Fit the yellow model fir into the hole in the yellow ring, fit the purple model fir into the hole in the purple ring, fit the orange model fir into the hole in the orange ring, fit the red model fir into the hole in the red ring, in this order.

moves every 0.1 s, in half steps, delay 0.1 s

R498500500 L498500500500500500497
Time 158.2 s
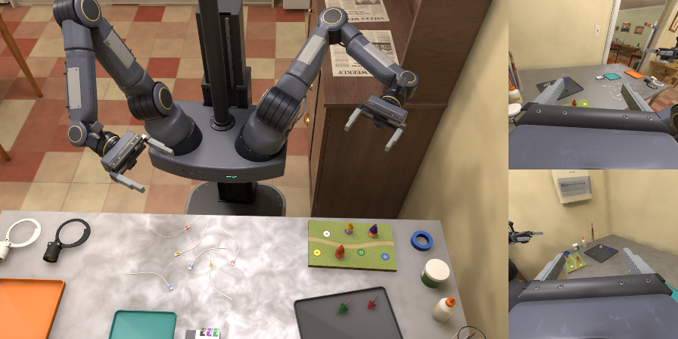C552 R435708413587507451451507413110e382652500 L569717446442507419419494558110e557703556

L497504497505500495500
L494514491511502488493
L491524484516504481500
L491534478522506476496
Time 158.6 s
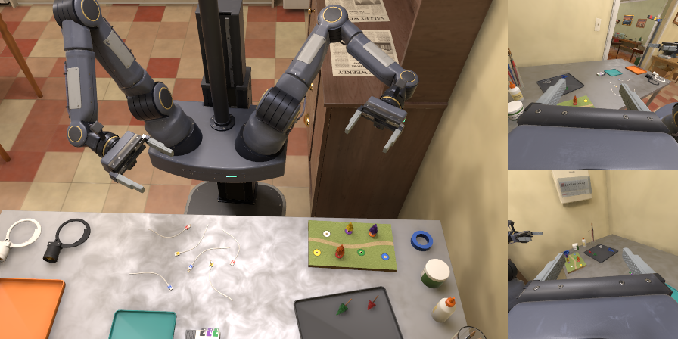C552 R435708413587507451451507413110e382652500 L568719445442514420419496559103e557701555

L491536478526504473500
L491536478526504473496
L491536478526504473500
L492536478526506473495
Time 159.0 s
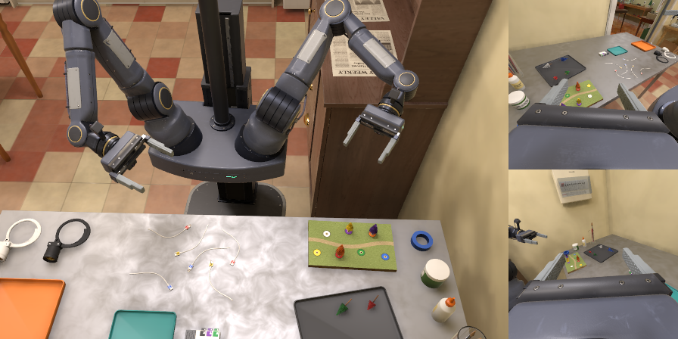C552 R435708413587507451451507413110e382652500 L567727440444539427421501561095e558690548

L492536478527506471500
L492536480527504471496e494446452
L492536480526504473500e491448449
L492534480527504471496e488446442
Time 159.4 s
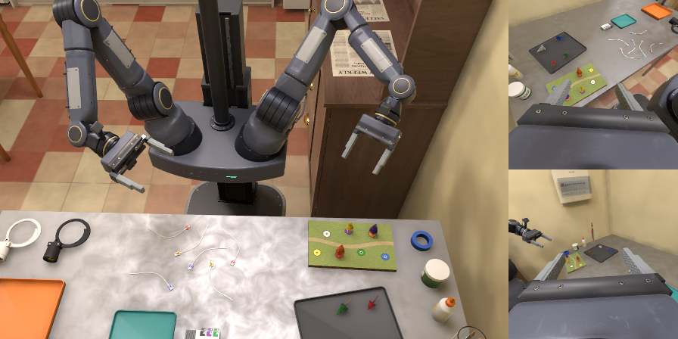C552 R435708413587507451451507413110e382652500 L565735435452562439424505565086e557678538

L494534480526504473500
L494534480527506471496
L494534480526506473500
L494532480526504473495
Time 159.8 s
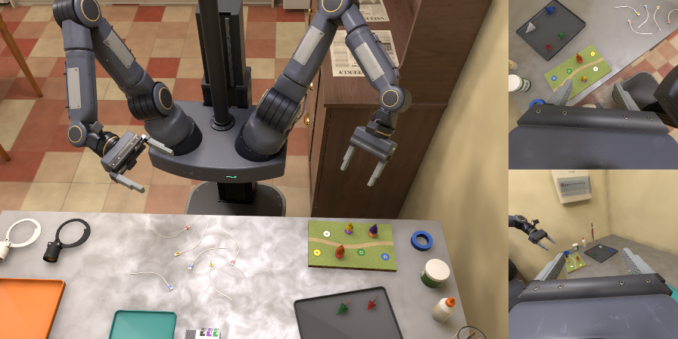C552 R435708413587507451451507413110e382652500 L564742431464581454428507569078e554667525

L496530483524504472500
L496530483524506472496
L496530483526506473500
L496530483526504473496
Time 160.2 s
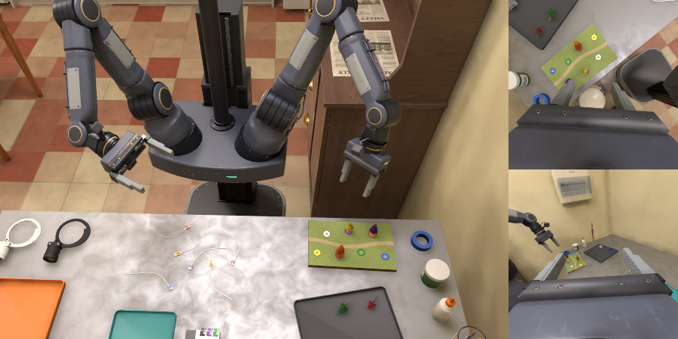C552 R435708413587507451451507413110e382652500 L563749427480594471432508573069e548657509

L496530483524504472500
L496528481525504471496
L498526481526506473500
L498526481526506473495
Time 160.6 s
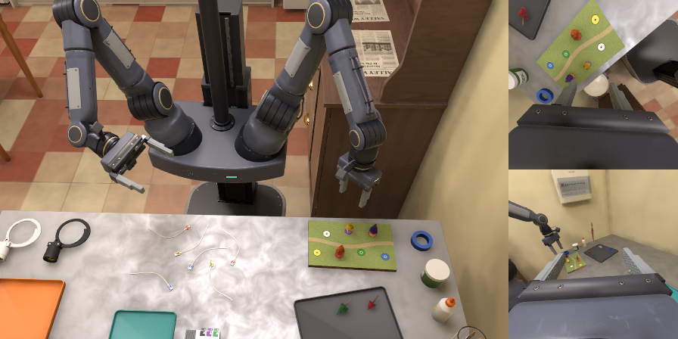C552 R435708413587507451451507413110e382652500 L562756423500600490436507576061e542652491

L497526483524504472500
L496526483525504471496
L496524483526506473500
L496524483526506473496
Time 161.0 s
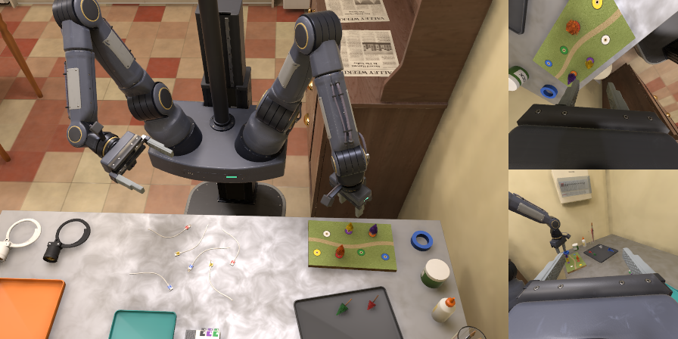C552 R435708413587507451451507413110e382652500 L562762419520598509440505580052e533652472

L497524483524506472500
L497522483524504472500
L497518483522504476500
L497514487516504481500
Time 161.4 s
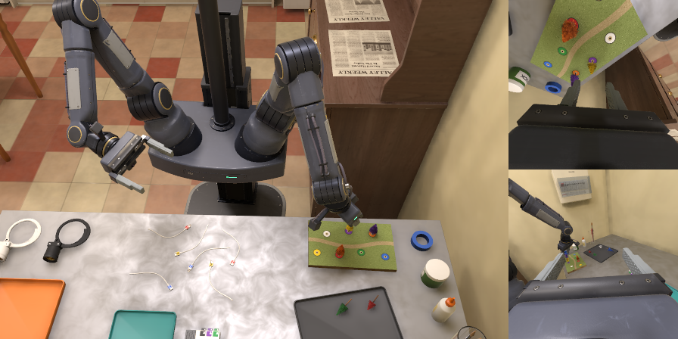C552 R435708413587507451450507413110e382652500 L561766415539589525443502582048e520656452

L499510494511502488500
L500504498505500495497
hold
hold
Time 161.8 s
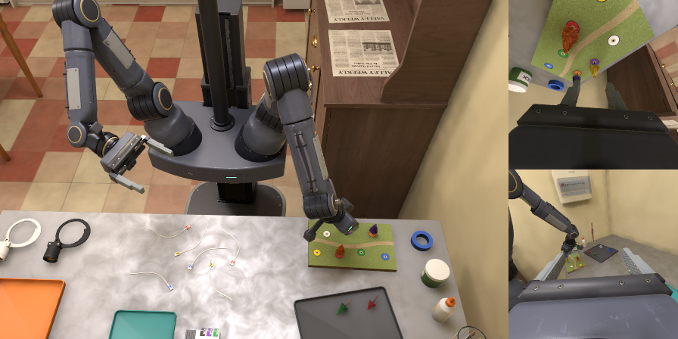C552 R435708413587507451451508413110e382652500 L561768413546584531444500583048e514661443

L500498502
hold
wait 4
L501498504
hold
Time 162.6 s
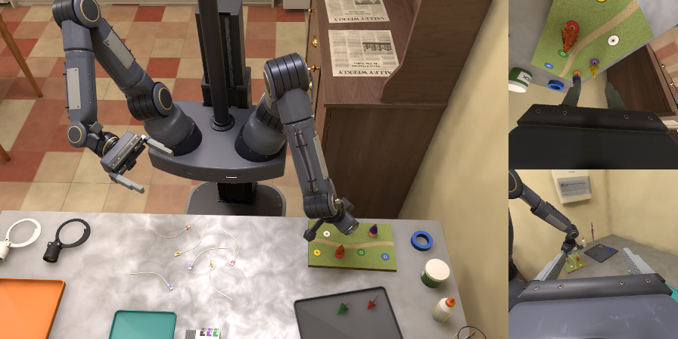C552 R435708413587507451451508413110e382652500 L561768413545584530444500583045e514661444

hold
L502502502
L507520508
L514542513
L516554514
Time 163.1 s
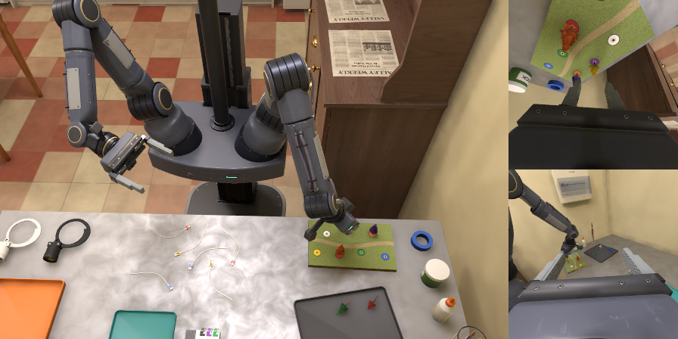C552 R435708413587507451451507413110e382652500 L561770414545584530444500583045e514661443

L514556511
L509548508
L507540506
L503522505
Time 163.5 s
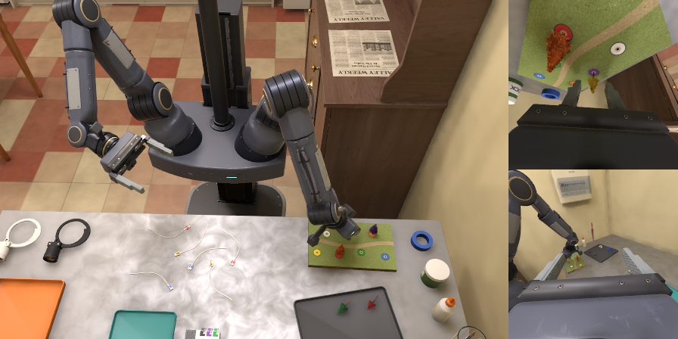C552 R435708413587507451451508413110e382652500 L564781416546584531444500583045e514667435

hold
hold
L500498500500502500460
L500500500500502500460
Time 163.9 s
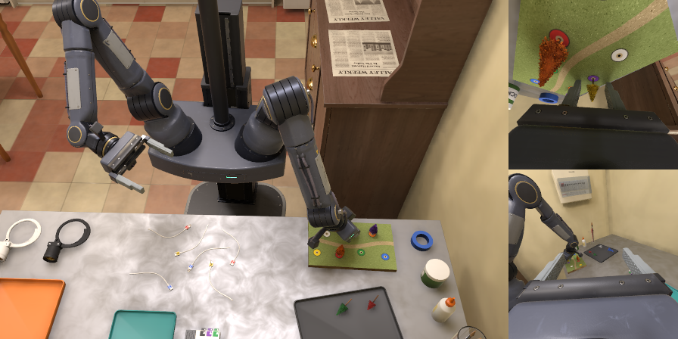C552 R435708413587507451451507413110e382652500 L565784416545584531444500583045e513669433

L500500502500500500460
L500498502500500500460
hold
hold
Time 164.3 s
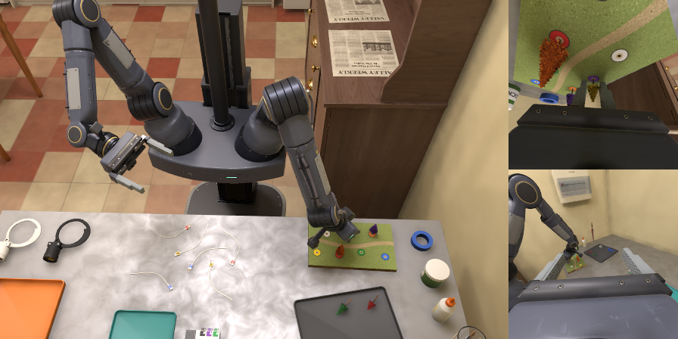C552 R435708413587507451451508413110e382652500 L565784416546584530445500583023e513669433

hold
hold
hold
hold
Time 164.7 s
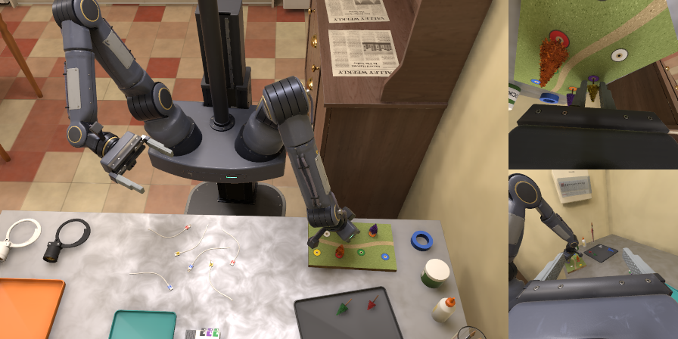C552 R435708413587507451451508413110e382652500 L565784416546584530445500584022e513669433

hold
hold
hold
hold
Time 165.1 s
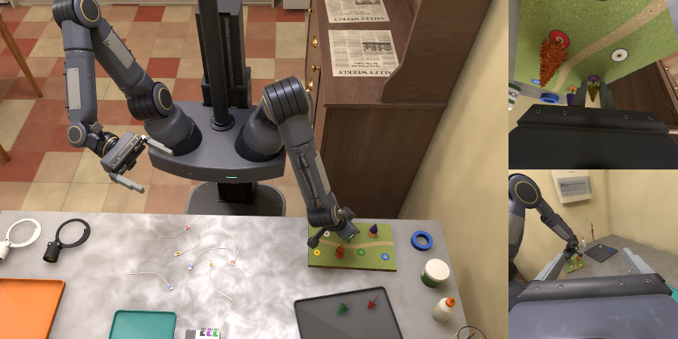C552 R435708413587507451451508413110e382652500 L565784416546584530445500584022e513669433

hold
L500498502
L500488502
L498476500502500502500
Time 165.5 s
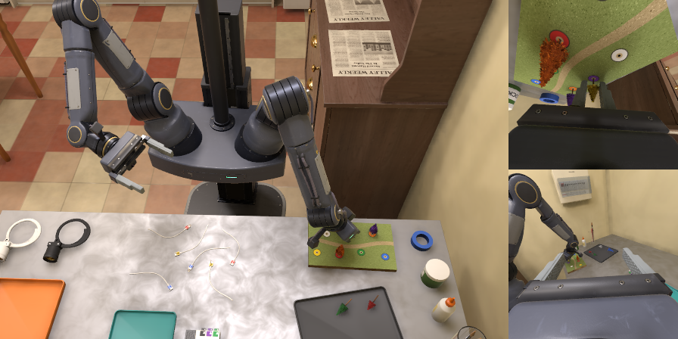C552 R435708413587507451451508413110e382652500 L565784416546584530445500584022e513669433

L487462493502502502500
L471458482500504500500
L445470462500510498500
L420486444500516500500
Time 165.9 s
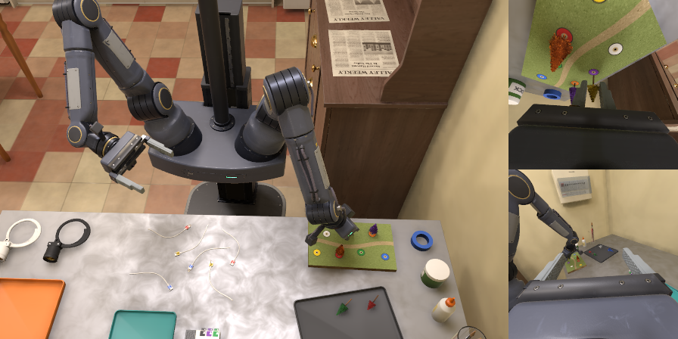C552 R435708413587507451451507413110e382652500 L562777414545584530446499584022e513665438

L407498437500518500500
L409504438500518500500
L436520456500512500500
L466532476500508500500
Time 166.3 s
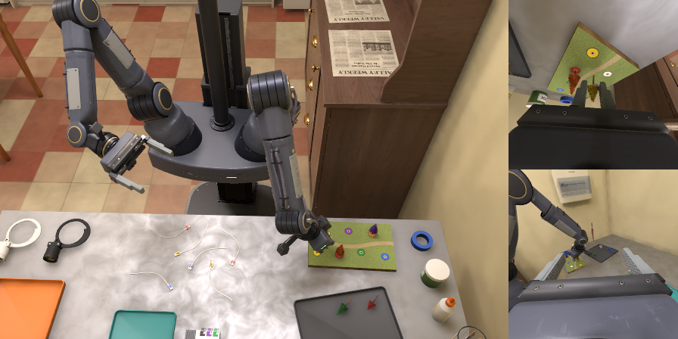C552 R435708413587507451451508413110e382652500 L544776402549583525457499590022e503667436

L489526494
L498510500
hold
hold
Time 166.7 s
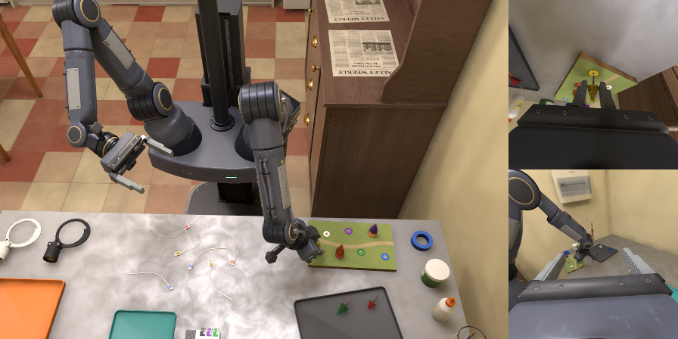C552 R435708413587507451451508413110e382652500 L539781398550583523460499592022e499670433

R502498502 L502500502
L502504502
L502508502
hold
hold
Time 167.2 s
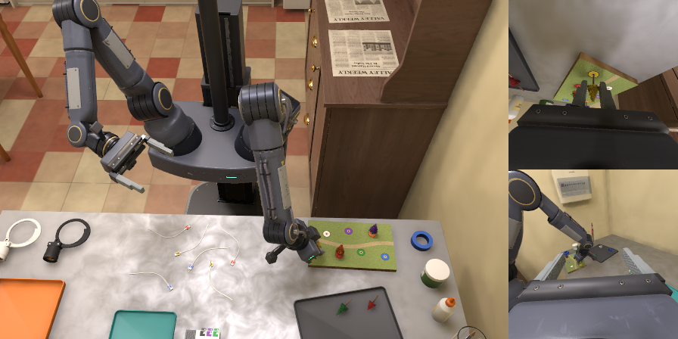C552 R435708413587507451451507413110e382652501 L539782399550583523460499592022e499671432

L500500502
hold
L500500500
L502500500
L502504500
L502510502
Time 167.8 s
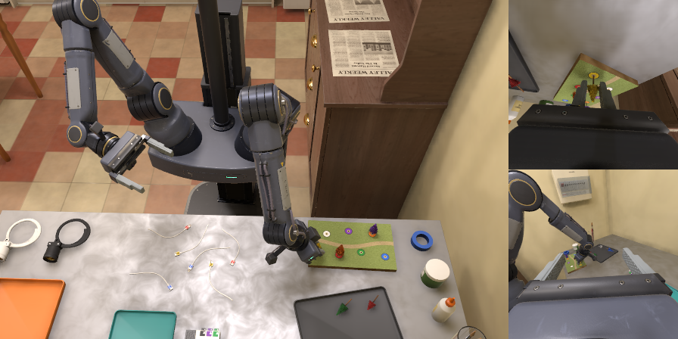C552 R435708413587507451451507413110e382652500 L539782398550583523460499592022e499671432

L500510502
L500506502
hold
hold
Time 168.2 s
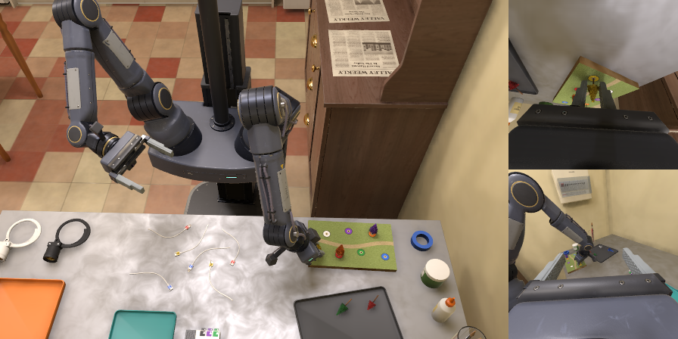C552 R435708413587507451451508413110e382652500 L539784398550583523460499592022e499672431

L500498502500500502523
hold
hold
hold
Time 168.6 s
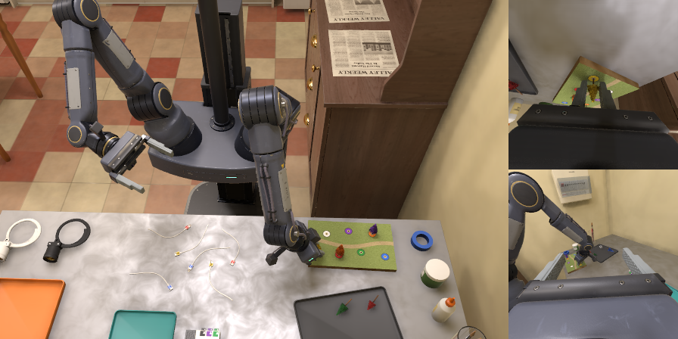C552 R435708413587507451451508413110e382652500 L539784398550584523460499592023e499672431

hold
hold
hold
hold
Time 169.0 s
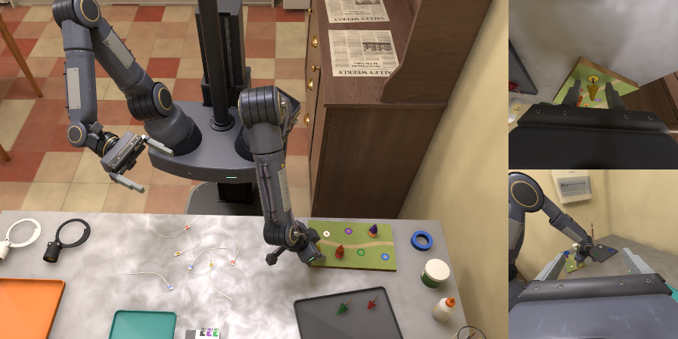C552 R435708413587507451451508413110e382652500 L539784398550584523460499592045e499672431

hold
hold
L502472502
L502442502
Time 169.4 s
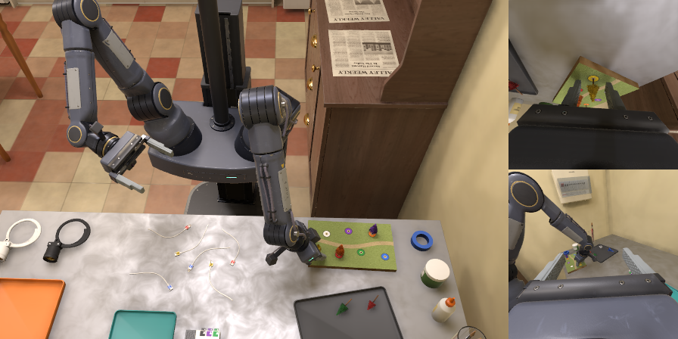C552 R435708413587507451451508413110e382652500 L539784399550584523460498592045e499672431

L505422503
L517420506500498500500
L548444516500492498500e538472531
L582470530500488498500e547484518
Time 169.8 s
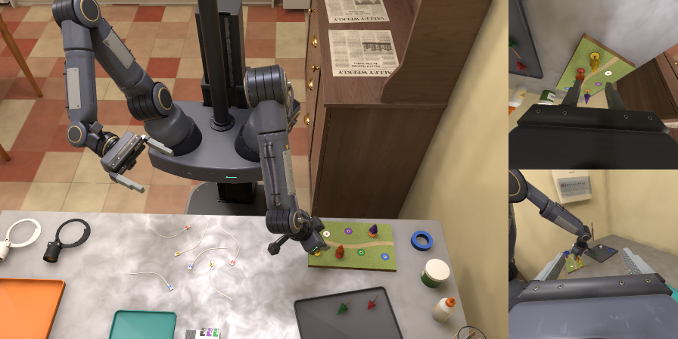C552 R435708413587507451451508413110e382652500 L542768399549584523459499591045e503664439

L603494536500486500500
L605504537498488500500
L607508537498488498500
L599508535500488498500
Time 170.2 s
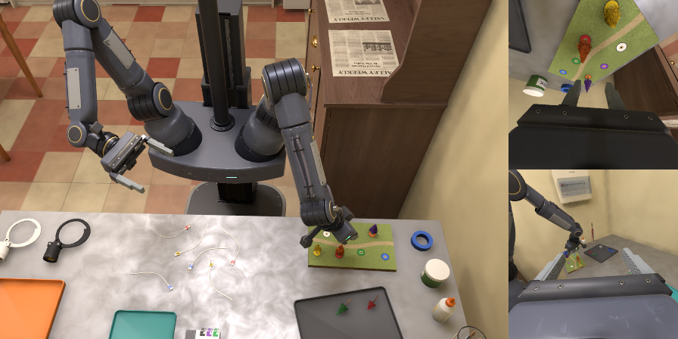C552 R435708413587507451451508413110e382652501 L562767406547584527451500587045e513662441

L582506530500488500500
L562504524498492500500
L532500511498496500500
L511498506
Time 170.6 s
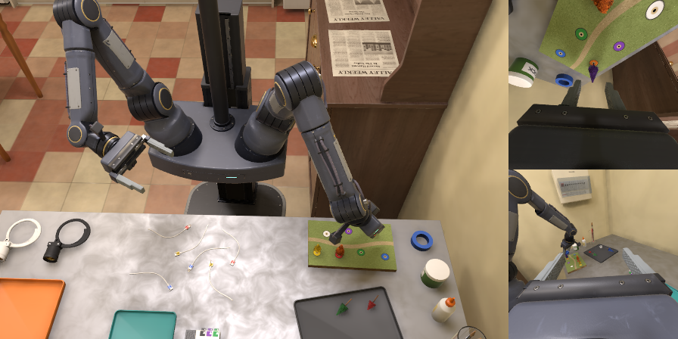C552 R435708413587507451451507413110e382652501 L578769411546584530445500583045e520664440

L500498502
hold
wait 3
L498500500
hold
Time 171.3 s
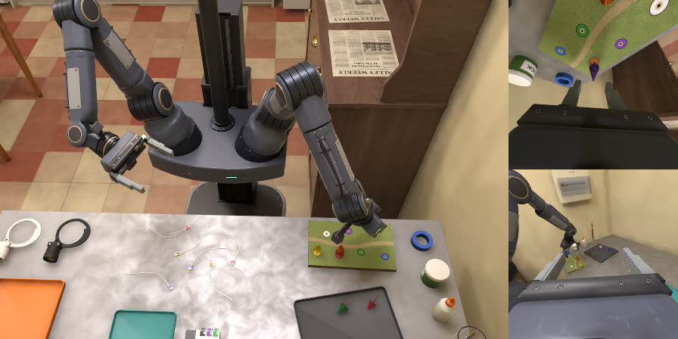C552 R435708413587507451451507413110e382652501 L579769411546584530445500583045e521664440

hold
L500498502
hold
L503510505
L510530510
L514548513
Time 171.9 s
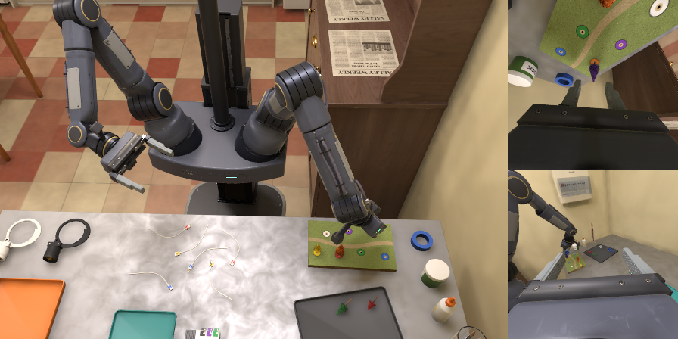C552 R435708413587507451451507413110e382652501 L579769411546584530445500583045e521665439

L514554513
L510552508
L507544506
L505528505
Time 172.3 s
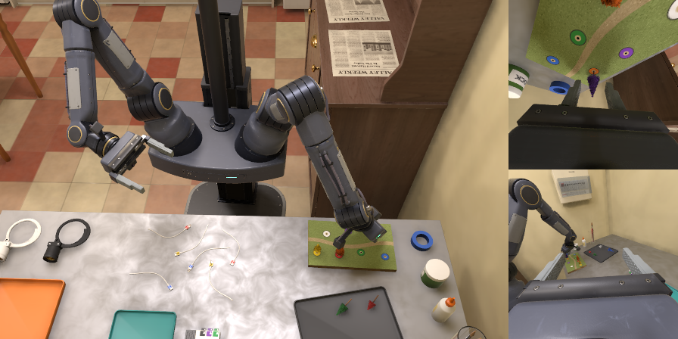C552 R435708413587507451451508413110e382652501 L581780413546584531444500583045e522670433

L501512504
hold
hold
L500498500500500500460
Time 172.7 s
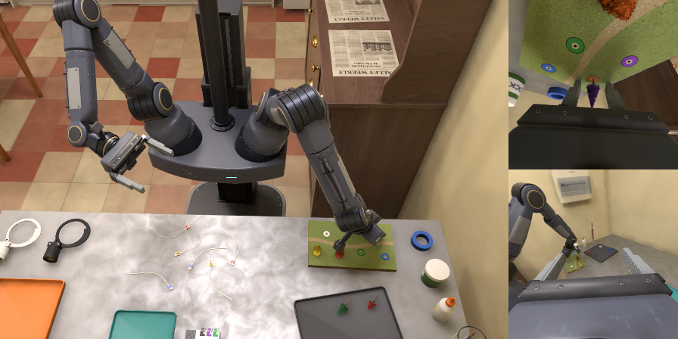C552 R435708413587507451451507413110e382652501 L582784414546584530445500583045e522673430

L500498500500500500460
L500498502500500500460
hold
hold
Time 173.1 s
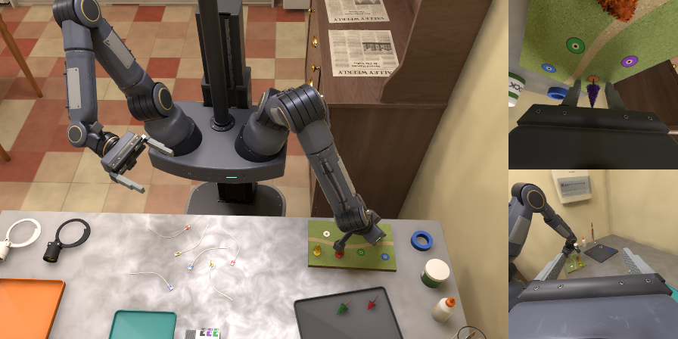C552 R435708413587507451451507413110e382652501 L582784414545584530445500583040e522673430

L500498502500500500467
hold
hold
hold
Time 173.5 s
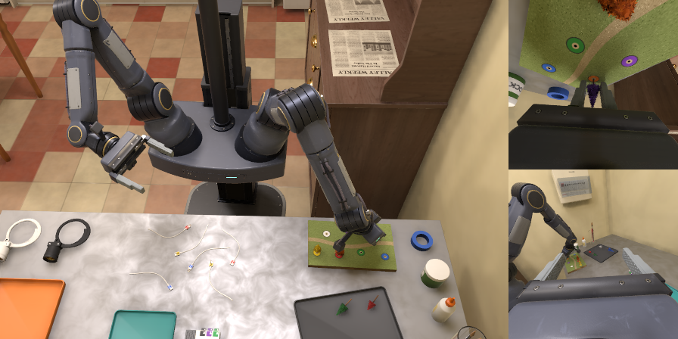C552 R435708413587507451451507413110e382652501 L582784414546584531445500583025e522673430

hold
hold
hold
hold
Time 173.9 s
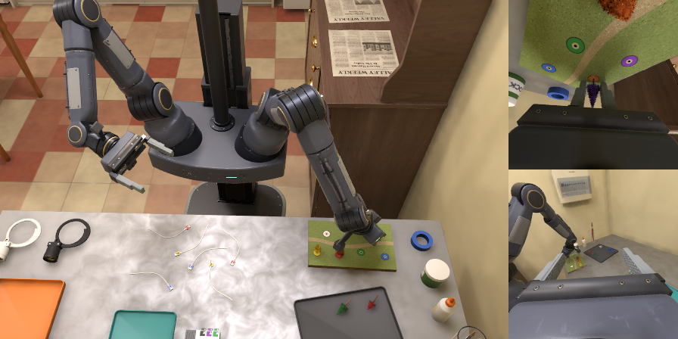C552 R435708413587507451451507413110e382652501 L582784414546584530445500583025e522673430

hold
hold
L500488502
L498476502502500500500
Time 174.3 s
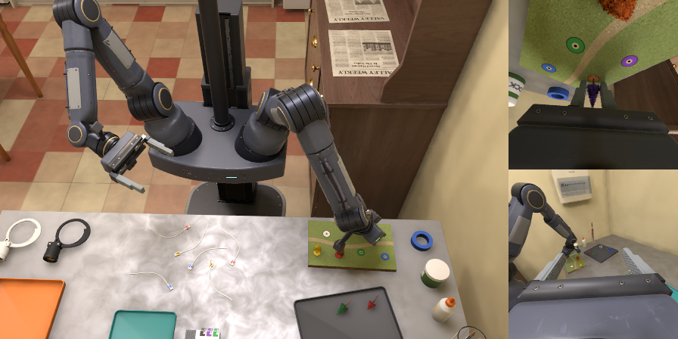C552 R435708413587507451451507413110e382652501 L582784414546584531445500583025e522673430

L487462503
L468458505
L434468510e475468531
L413492514
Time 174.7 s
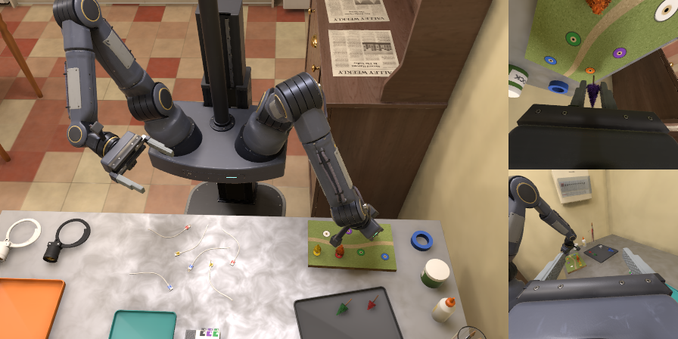C552 R435708413587507451451507413110e382652501 L577777414545584531445499583025e520668435

L428516511
L459534508
L485526503
L498510502
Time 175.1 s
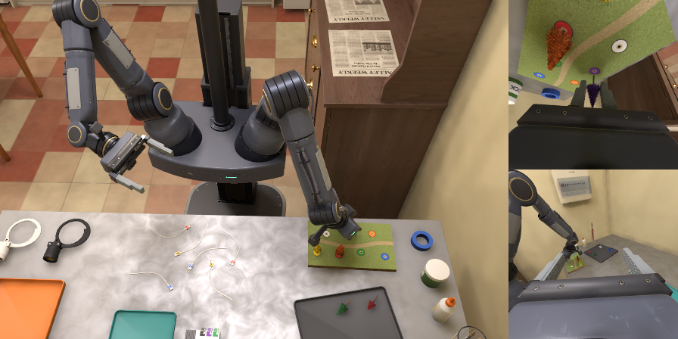C552 R435708413587507451451508413110e382652500 L565781416546583532445499583025e514667436

hold
hold
hold
hold
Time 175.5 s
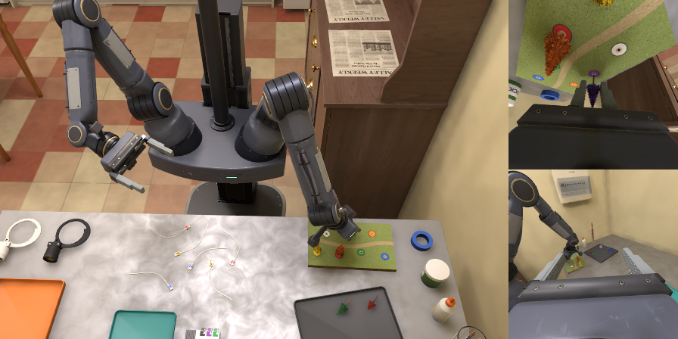C552 R435708413587507451451507413110e382652500 L564781416545583531445499583025e514667435

L500502502
L500506502
L499506504
hold
L500500502
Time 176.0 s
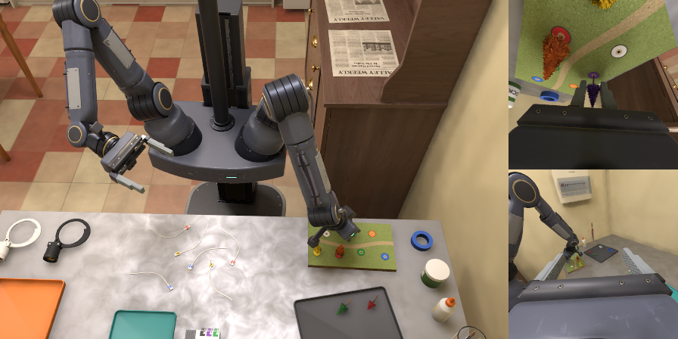C552 R435708413587507451451508413110e382652500 L564782416545583531445499583025e513668434

L498500500
L500500500
L502502500
L502506500
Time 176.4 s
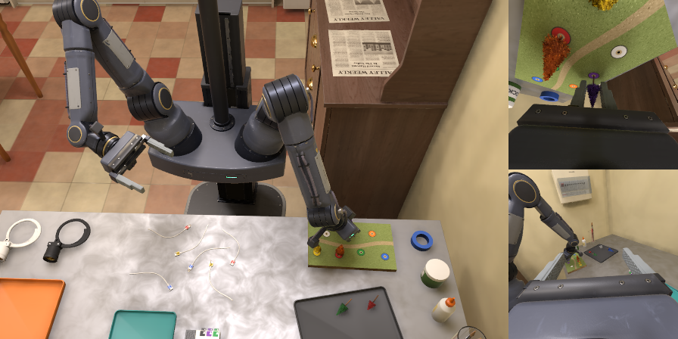C552 R435708413587507451451507413110e382652500 L564782416546583531445499583025e513668434

L500508502
L500508502
L500506502
hold
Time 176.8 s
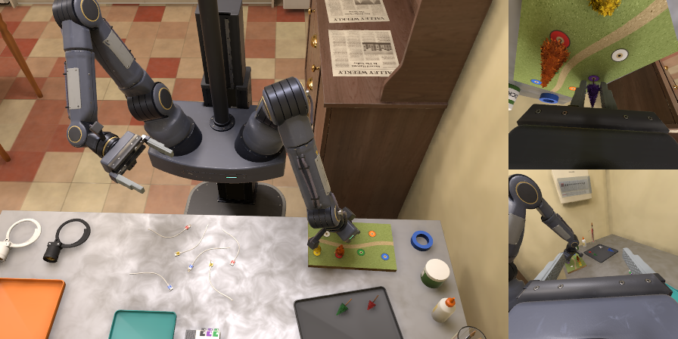C552 R435708413587507451451508413110e382652500 L564784416545583531445499583025e513669433

hold
L500500502500500502520
hold
hold
hold
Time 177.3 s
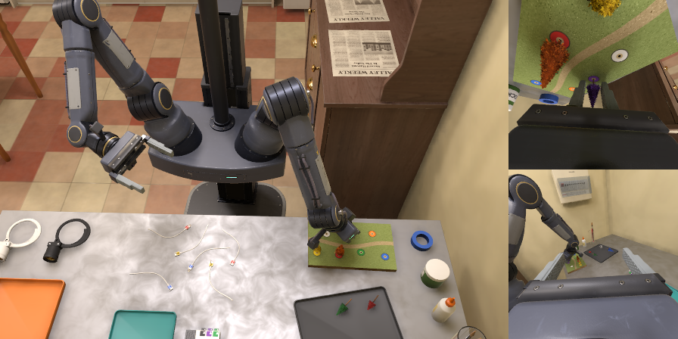C552 R435708413587507451451507413110e382652500 L564784416545584531445499583036e514669433

hold
hold
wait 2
L497474497
L492452488500502498500
